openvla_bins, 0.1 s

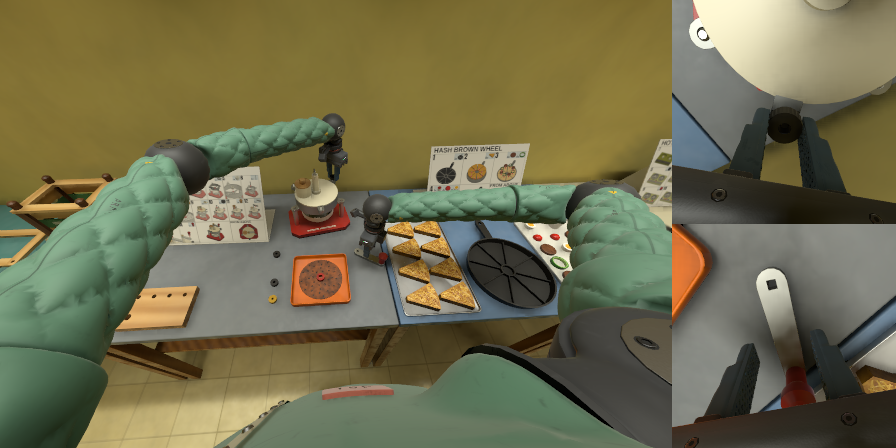R 125 93 830, 0 67 74, 52 -64 57, 45. L -11 -202 943, 0 67 74, -77 -47 42, 26. Base. Head -14 47. Camera 739, 0 -67 -74

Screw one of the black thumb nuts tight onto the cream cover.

128 128 128 128 128 128 103 128 128 128 128 156 158 0 128 128 128 128 128
